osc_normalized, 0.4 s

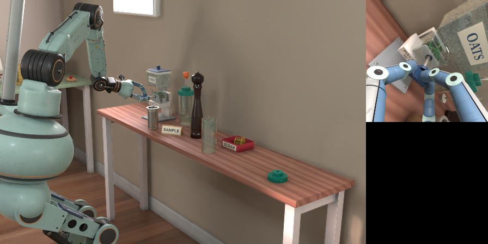R 567 326 131, 93 -8 -37, 11 -88 46, 20, tips 0 -26 146, -4 -2 140, -17 16 147. Base. Camera -609 -1684 649, 55 79 -27, 82 -57 0

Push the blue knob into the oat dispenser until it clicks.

[0.115, 0.001, 0.001, 0.000, 0.000, 0.000, 0.92, 0.000, 0.046, -0.029, -0.044, -0.026, -0.048, 0.058, -0.018, -0.058, -0.002, 0.000, 0.001]
